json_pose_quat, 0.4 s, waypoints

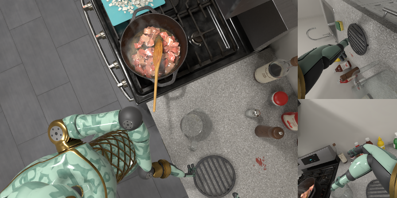R 428 -183 393, 20 92 -34, 97 -24 -8, 81, tips 13 -10 103, 18 89 104, 3 90 105. L 407 -90 134, 74 29 -60, -28 95 12, 0, tips 54 -80 67, 19 -67 88, 4 -71 94. Camera 352 97 1135, 2 8 -100, 91 -41 -2
{"right": {"position": [0.428, -0.183, 0.393], "rotation": [0.381, -0.657, -0.487, -0.432], "gripper": 0.081, "thumb": [0.013, -0.010, 0.103], "index": [0.018, 0.089, 0.104], "middle": [0.003, 0.090, 0.105]}, "left": {"position": [0.407, -0.090, 0.134], "rotation": [0.432, -0.100, 0.889, 0.115], "gripper": 0.000, "thumb": [0.054, -0.080, 0.067], "index": [0.019, -0.067, 0.088], "middle": [0.004, -0.071, 0.094]}}

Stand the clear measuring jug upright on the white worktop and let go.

{"done": true}
